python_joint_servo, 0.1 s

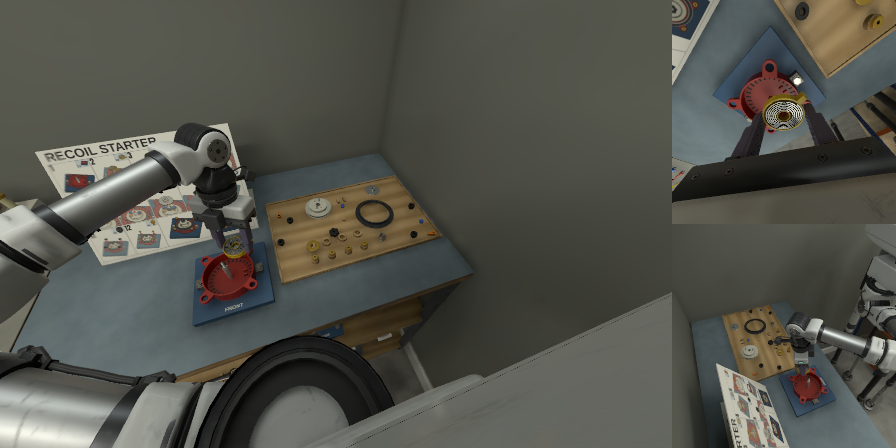R joints -71 104 84 120 71 99 -20, 611 91 135, -16 10 -98, -48 -88 -1, 55. Torso joints 644. Base. Camera 243 -25 571, 61 -21 -76, -32 -95 0
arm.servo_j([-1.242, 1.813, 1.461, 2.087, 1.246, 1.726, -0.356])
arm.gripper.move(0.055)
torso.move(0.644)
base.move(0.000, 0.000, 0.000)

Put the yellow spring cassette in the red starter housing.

arm.servo_j([-1.322, 1.794, 1.462, 2.101, 1.289, 1.739, -0.210])
arm.gripper.move(0.043)
